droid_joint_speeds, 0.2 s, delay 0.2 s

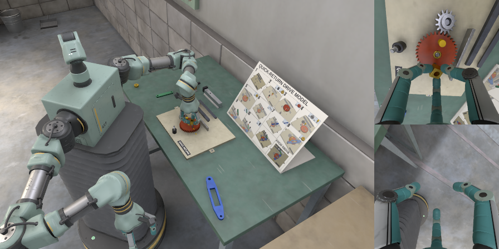R joints 83 75 -73 129 -143 117 -40, 421 -393 134, 30 -15 -94, -60 -79 -7, 75, tips 0 -46 147, 39 23 146, -39 22 146. L joints 71 55 -70 133 -149 132 118, 380 265 64, 7 10 -99, -4 99 10, 22, tips 0 18 146, 15 -9 146, -19 -11 146. Torso joints 368. Base. Camera 706 -729 1057, -24 67 -70, 95 32 -1

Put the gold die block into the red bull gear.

[0.02, 0.00, 0.00, -0.01, 0.01, 0.02, -0.02, 0.47, 0.000, 0.000, 0.000, 0.000, 0.000, 0.000, 0.000, 0.000, 0.000, 0.27, -0.11, -0.51, 0.17, -0.30, -0.04, 0.25, 0.95, 0.000, 0.000, 0.000, 0.000, 0.000, 0.000, 0.000, 0.000, 0.000, -0.008, 0.000, 0.000, 0.00]
